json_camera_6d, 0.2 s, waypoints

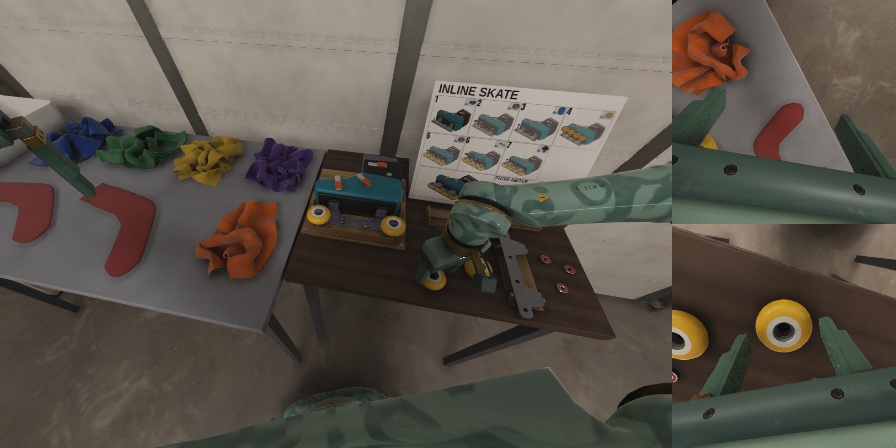R 219 105 519, 0 60 80, -95 26 -19, 68. L -366 -20 276, 0 61 79, -81 47 -36, 110. Base. Camera 1316, 0 -61 -80
{"right": {"position": [0.219, 0.105, 0.519], "rotation": [0.321, 0.754, -0.573, -0.947, 0.258, -0.192], "gripper": 0.068}, "left": {"position": [-0.366, -0.020, 0.276], "rotation": [0.591, 0.641, -0.490, -0.807, 0.469, -0.359], "gripper": 0.110}, "base": [0.000, 0.000, 0.000]}

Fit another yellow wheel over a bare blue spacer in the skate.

{"right": {"position": [0.220, 0.114, 0.532], "rotation": [0.322, 0.754, -0.573, -0.947, 0.257, -0.193], "gripper": 0.068}, "left": {"position": [-0.366, -0.020, 0.276], "rotation": [0.591, 0.641, -0.491, -0.807, 0.469, -0.359], "gripper": 0.110}, "base": [0.000, 0.000, 0.000]}
